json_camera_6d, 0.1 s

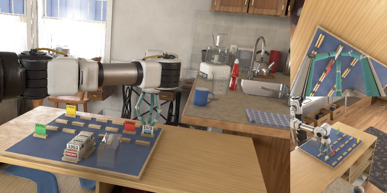R 15 118 1386, -7 96 27, -22 24 -94, 21, tips 0 -17 199, 15 8 200, -15 8 199. Base. Camera 561, 8 -96 -27
{"arm": {"position": [0.015, 0.118, 1.386], "rotation": [0.972, 0.130, -0.196, -0.222, 0.244, -0.944], "gripper": 0.021, "thumb": [0.000, -0.017, 0.199], "index": [0.015, 0.008, 0.200], "middle": [-0.015, 0.008, 0.199]}, "base": [0.000, 0.000, 0.000]}

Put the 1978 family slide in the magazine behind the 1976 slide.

{"arm": {"position": [0.016, 0.121, 1.387], "rotation": [0.972, 0.128, -0.196, -0.223, 0.248, -0.943], "gripper": 0.021, "thumb": [0.000, -0.017, 0.199], "index": [0.015, 0.008, 0.200], "middle": [-0.015, 0.008, 0.199]}, "base": [0.000, 0.000, 0.000]}
